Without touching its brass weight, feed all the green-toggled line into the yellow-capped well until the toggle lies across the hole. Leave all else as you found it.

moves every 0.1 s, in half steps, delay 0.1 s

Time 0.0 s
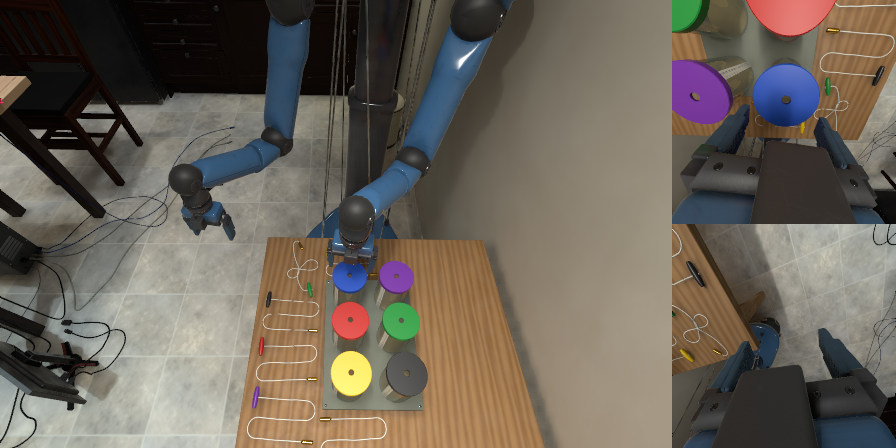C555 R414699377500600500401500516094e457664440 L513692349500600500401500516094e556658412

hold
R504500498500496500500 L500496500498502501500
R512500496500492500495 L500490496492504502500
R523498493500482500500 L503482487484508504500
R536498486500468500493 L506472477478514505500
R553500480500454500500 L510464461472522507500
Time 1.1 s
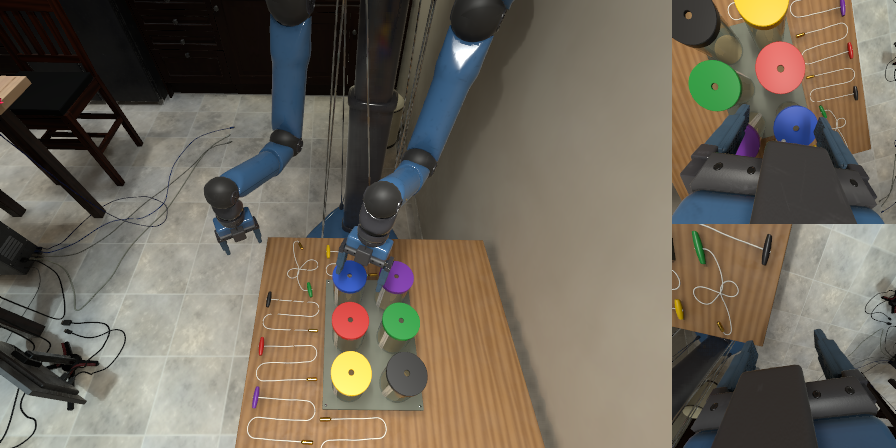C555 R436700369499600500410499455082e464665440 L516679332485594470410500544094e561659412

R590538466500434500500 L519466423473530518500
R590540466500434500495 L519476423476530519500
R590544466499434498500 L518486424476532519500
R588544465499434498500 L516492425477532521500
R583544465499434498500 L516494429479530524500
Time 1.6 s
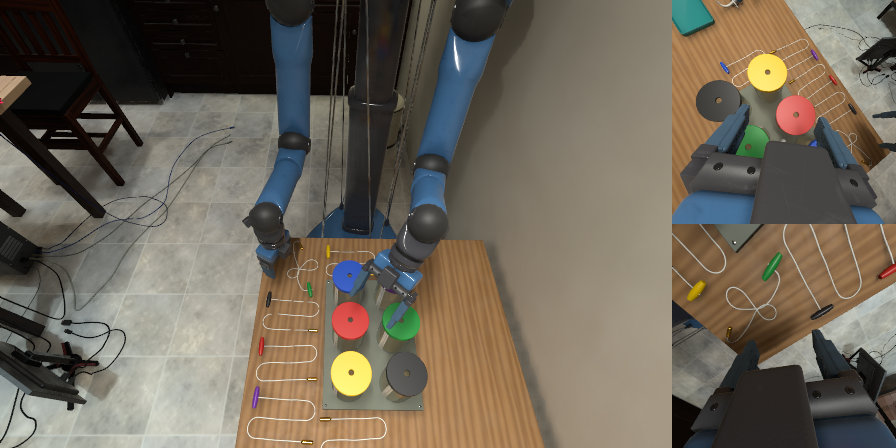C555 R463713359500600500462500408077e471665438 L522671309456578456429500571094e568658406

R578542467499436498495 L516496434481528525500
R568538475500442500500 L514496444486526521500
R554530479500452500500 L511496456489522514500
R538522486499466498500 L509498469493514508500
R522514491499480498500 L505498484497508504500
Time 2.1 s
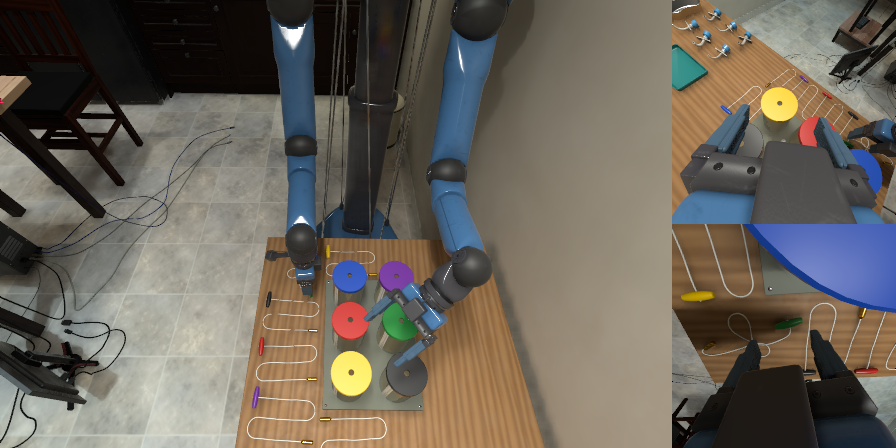C555 R482723351499600501515501401072e476662431 L526670293433562460448500586094e574652395

R512508496497490499500 L501498493500504500500
R504502498497496499497
R500500500500500500497 L500498500
R500500500500500500497
hold
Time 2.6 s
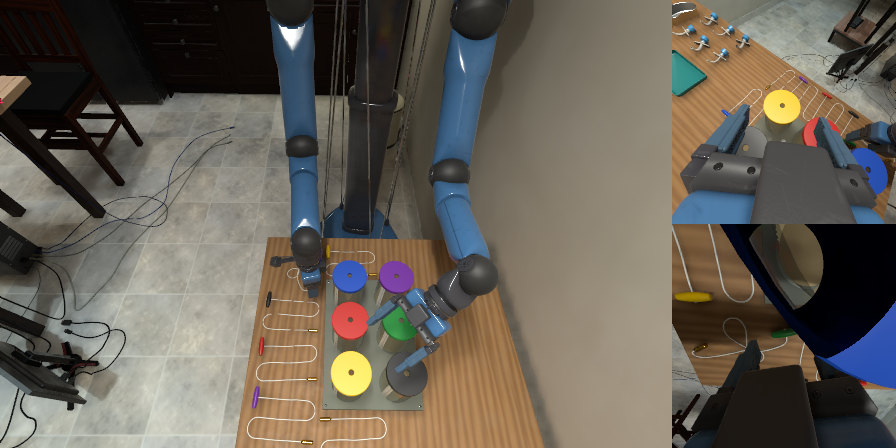C555 R484725350500600500522500403072e477662430 L527670291432562461451500587094e575650392

hold
R500498500500500500497
R498498501500500500497
hold
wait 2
R500518500500500500490
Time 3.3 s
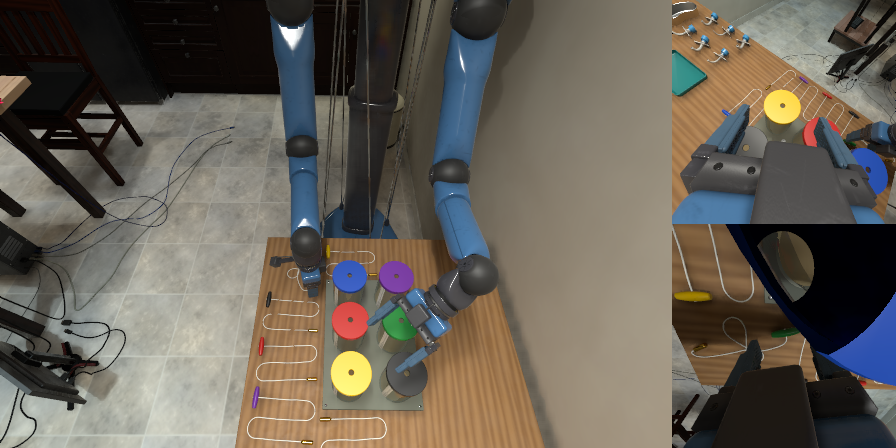C555 R484725350500600500523500403069e477662430 L527670291432562461451500587094e575650392

R500536500500498500500
R500540500500496500500
R500538500500496500500
R500530500
R500520500
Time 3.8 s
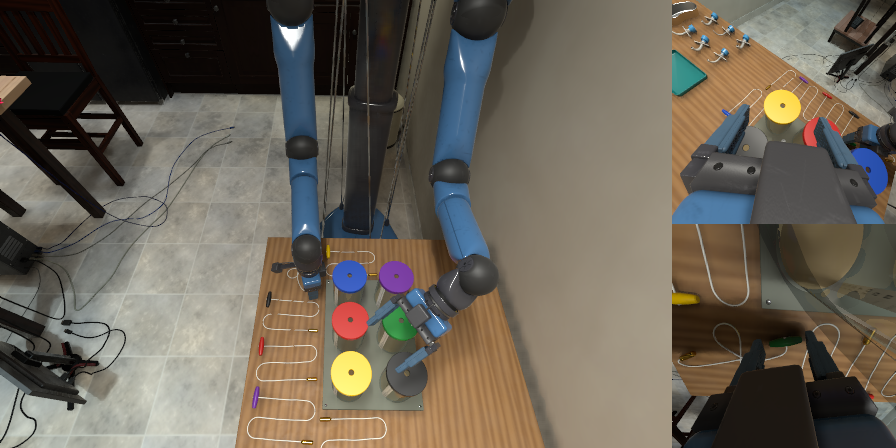C555 R484733350500600500525500403059e477661429 L527670291432562461451500587094e575650392

hold
hold
R500500500500500500460
R500500500500500500460
R500498500500500500460
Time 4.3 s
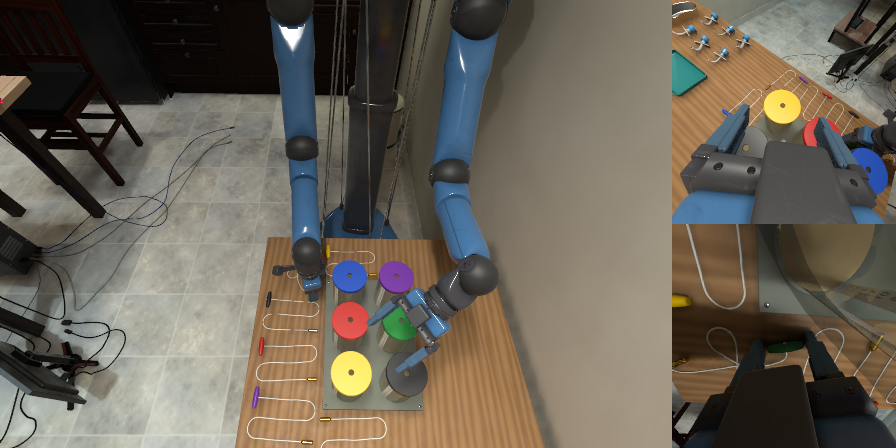C555 R484736350500600500525500403059e477661428 L527670291432562461451500587094e575650392

hold
R501500502500500500460
R501500502500500500490
R500500500500500500490
R500500500500500500490
hold
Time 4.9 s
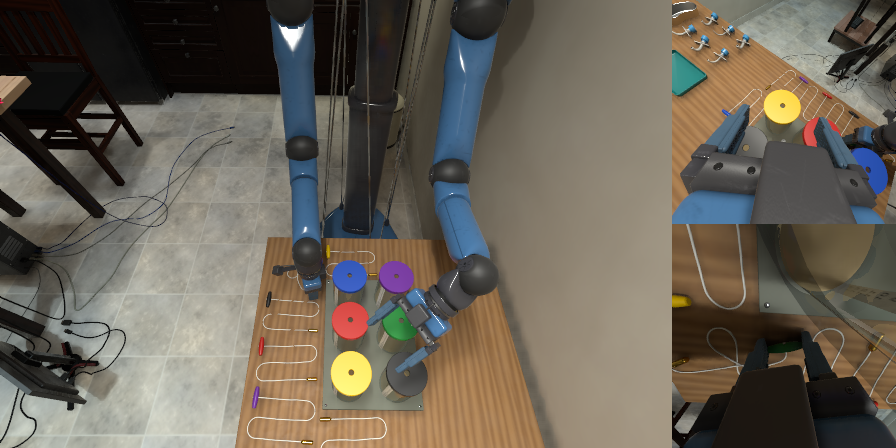C555 R484736350500600500525500403049e477661428 L527670291432562461451500587094e575650392

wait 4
R500492500499502498500
R499480503502508495500
R499460507504520485500
R498438514503532474500
R497418524503538462500
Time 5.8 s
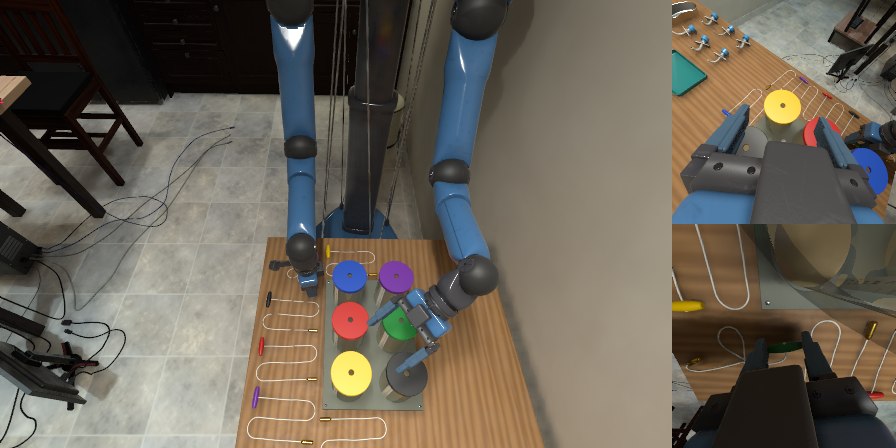C555 R484729351508600501514500401049e476662429 L527670291432562461451500587094e575650392

R495402534501540453500
R492390542498540447500
R491386549494540447500
R489386553489540447500
R489386557485538447500
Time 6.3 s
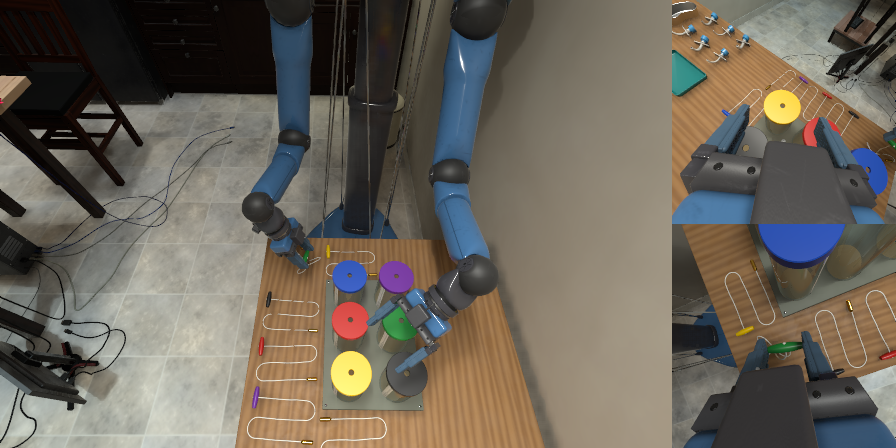C555 R482701362549586486475499403049e470666444 L527670291432562461451500587094e575650392

R490386559483530448500
R488388560481520449500
R488388556477510451500
R489388553476502452500
R489388546476498452500
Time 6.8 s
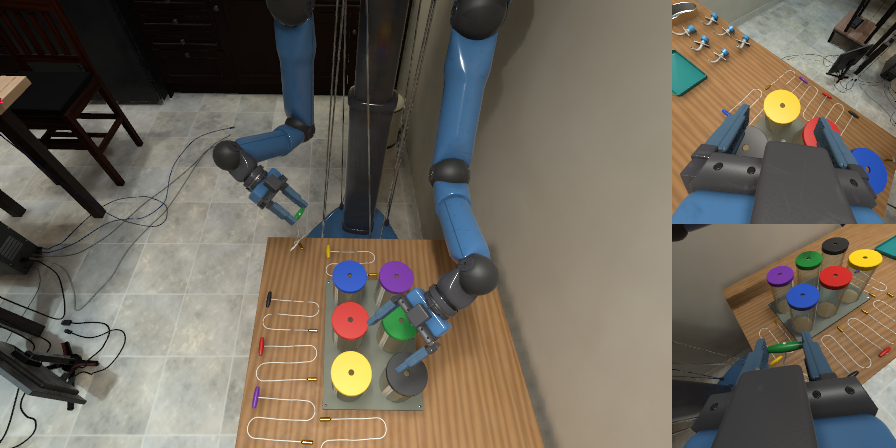C555 R478669378577550461455500411049e473669462 L527670291432562461451500587094e575650392

R490388539477498454500
R491390527479500459500
R493390517484500468500
R497394508489498479500
R498402501495498489500
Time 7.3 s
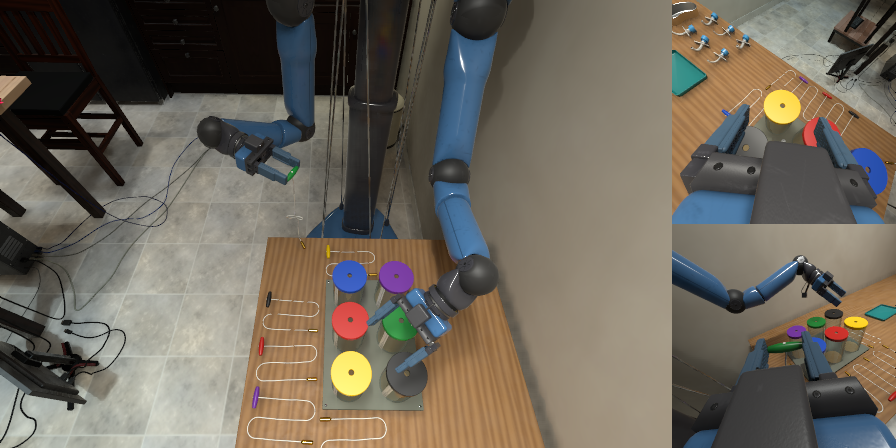C555 R476639386589513456455500411049e473669464 L527670291432562461451500587094e575650392

R499416498
R500434500
R500454500
R500472500499500498500
R500486500
